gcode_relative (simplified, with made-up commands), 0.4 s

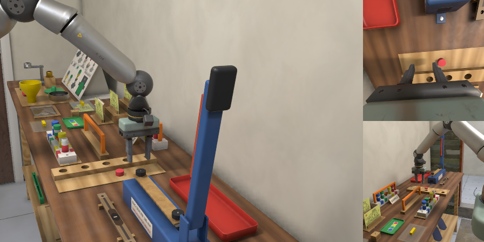R 581 -277 58, 0 0 -100, -100 0 0, 46. Base. Camera 191 -1245 537, 45 83 -33, 88 -47 5

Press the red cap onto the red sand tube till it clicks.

G91 G1 X-41.7 Y5.8 Z0.1
